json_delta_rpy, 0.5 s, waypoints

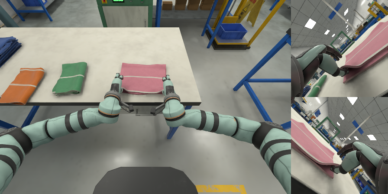R 544 -94 841, 67 0 -74, 74 -1 67, 40, tips 13 13 104, 17 66 105, 3 65 105. L 556 121 841, 67 0 -74, -74 0 -67, 40, tips 13 -13 105, 17 -66 105, 4 -65 105. Base. Head 0 46. Camera 165 0 1307, 56 0 -83, 0 -100 0

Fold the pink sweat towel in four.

{"right": {"position": {"x": -40.0, "y": -1.5, "z": 2.2}, "rotation": {"roll": -0.6, "pitch": 1.0, "yaw": 0.9}, "grip": 0.50, "thumb": {"thumb_x": -0.3, "thumb_y": -0.9, "thumb_z": 0.3}, "index": {"index_x": 0.0, "index_y": 0.1, "index_z": 0.0}, "middle": {"middle_x": 0.0, "middle_y": 0.1, "middle_z": 0.0}}, "left": {"position": {"x": -40.4, "y": -0.5, "z": 2.7}, "rotation": {"roll": 0.0, "pitch": 1.1, "yaw": 0.0}, "thumb": {"thumb_x": 0.1, "thumb_y": -0.1, "thumb_z": 0.0}, "index": {"index_x": 0.7, "index_y": -0.2, "index_z": -0.5}, "middle": {"middle_x": 0.0, "middle_y": 0.1, "middle_z": 0.0}}, "base": {"forward": -0.1, "left": 0.0, "turn_left": 0.0}, "head": {"pan": 0.0, "tilt": -0.1}}
